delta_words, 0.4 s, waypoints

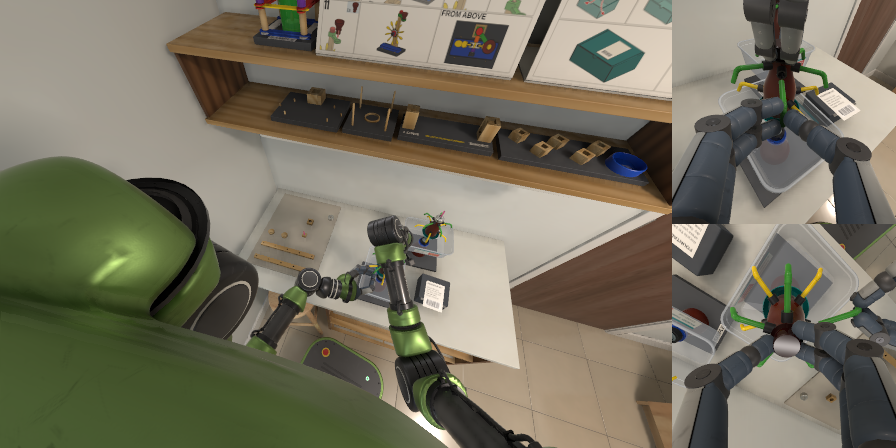R 193 725 338, 0 100 0, -90 0 -43, 15, tips 0 -16 144, 12 16 146, -12 16 146. L 124 755 285, 77 38 52, 56 0 -83, 0, tips 0 8 145, 12 -9 146, -12 -9 146. Base. Camera 1020, 0 83 55, 100 0 0

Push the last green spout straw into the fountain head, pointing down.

R down 1 tipaway 0 close 14t500521490i500484493m500481493 L right 4 away 4 cw 2 close 1t500492497i500506498m500507497 B500500500
